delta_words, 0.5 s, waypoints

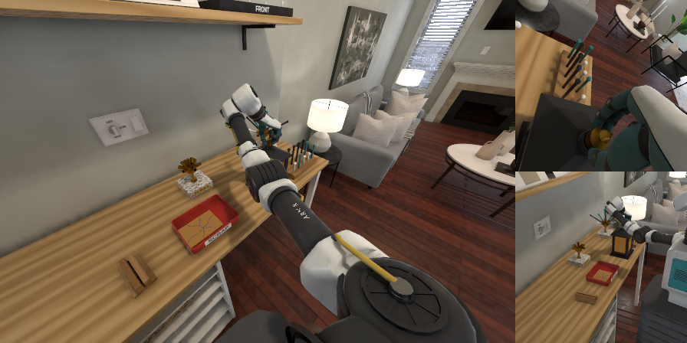R 50 368 668, 0 100 0, 91 0 41, 21, tips 12 28 124, 24 64 124, 7 65 125, -10 40 62, -21 39 56. Base. Head -37 38. Camera 625, 0 62 78, 100 0 0

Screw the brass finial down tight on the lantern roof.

R right 1 away 1 cw 12 close 16t510531488i498487496m499483493r499500496l500501496 B500500500
